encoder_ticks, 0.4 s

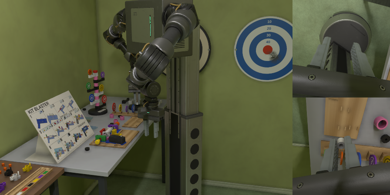R joints -31 73 -88 118 38 -38 1, -68 -433 124, 0 -1 -100, 89 -45 0, 13. L joints 67 34 -124 132 -65 -45 29, 250 249 181, 0 0 -100, 42 -91 0, 37. Torso joints 933. Base. Camera 992 1447 716, -50 -83 -25, -85 52 -3
1700,2882,1044,3387,2478,1617,2060,13,2814,2438,636,3554,1306,1540,2375,37,933,0,0,2048

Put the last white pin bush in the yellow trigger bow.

1858,2830,1124,3499,2225,1400,2252,8,2813,2439,637,3554,1307,1540,2374,37,933,0,0,2048
